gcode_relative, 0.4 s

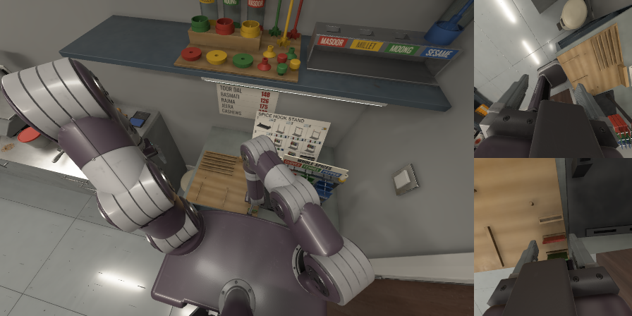R 327 -1 73, 26 0 -97, 1 -100 0, 64. L 254 423 391, 0 1 -100, 76 -65 0, 94. Base. Camera 9 18 983, 52 12 -85, 24 -97 0

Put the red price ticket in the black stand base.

T1 G91 G1 X0.6 Y-1.5 Z-7.8 A0.7 B-0.8 C0.0 S64.1
T2 G91 G1 X-0.1 Y0.4 Z-0.1
